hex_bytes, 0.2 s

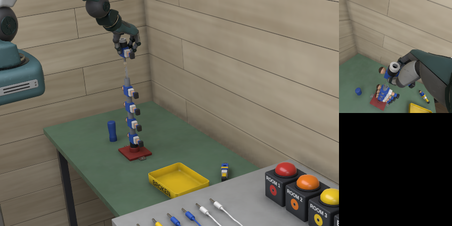R -194 502 1899, -19 92 36, 89 0 46, 17, tips 15 29 124, 22 61 125, 4 62 125. Base. Camera 1600, -3 37 93, 100 8 0

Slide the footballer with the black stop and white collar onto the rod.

7D580285F7FA7F8805FA9800800800800800800800800800800800800
